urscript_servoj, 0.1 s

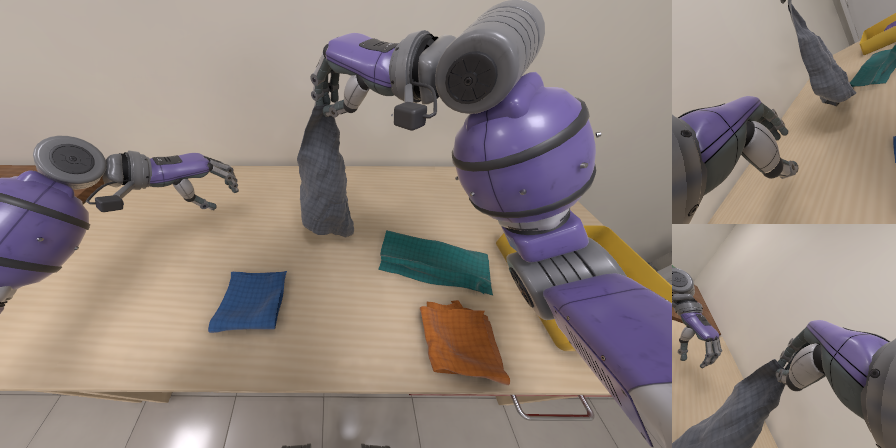R joints 81 23 -29 117 49 -68 9, 553 16 1149, 47 41 -78, 50 60 62, 0, tips 16 43 122, 21 58 124, 4 57 125, -12 55 122. L joints 56 54 -15 96 90 -61 -36, 558 260 957, 23 -26 -94, -63 70 -34, 45, tips 15 -17 124, 21 -77 125, 4 -77 125, -13 -78 122. Torso joints 413. Base. Head 0 48. Camera 172 0 1291, 67 0 -74, 0 -100 0
servoj([1.4180, 0.3949, -0.5081, 2.0493, 0.8476, -1.1918, 0.1637]) # right
rq_move(255) # right
set_thumb([0.016, 0.043, 0.122]) # right
set_index([0.021, 0.058, 0.124]) # right
set_middle([0.004, 0.057, 0.125]) # right
set_ring([-0.012, 0.055, 0.122]) # right
servoj([0.9860, 0.9356, -0.2635, 1.6792, 1.5792, -1.0733, -0.6236]) # left
rq_move(134) # left
set_thumb([0.015, -0.017, 0.124]) # left
set_index([0.021, -0.077, 0.125]) # left
set_middle([0.004, -0.077, 0.125]) # left
set_ring([-0.013, -0.078, 0.122]) # left
set_torso([0.413])
set_base([0.000, 0.000, 0.0000])
set_head([0.0018, 0.8372])

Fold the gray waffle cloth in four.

servoj([1.4333, 0.3926, -0.4645, 2.1227, 0.8022, -1.2374, 0.2692]) # right
set_thumb([0.016, 0.045, 0.121]) # right
set_index([0.021, 0.056, 0.123]) # right
set_middle([0.004, 0.057, 0.124]) # right
rq_move(135) # left
set_thumb([0.015, -0.018, 0.124]) # left
set_middle([0.004, -0.078, 0.125]) # left
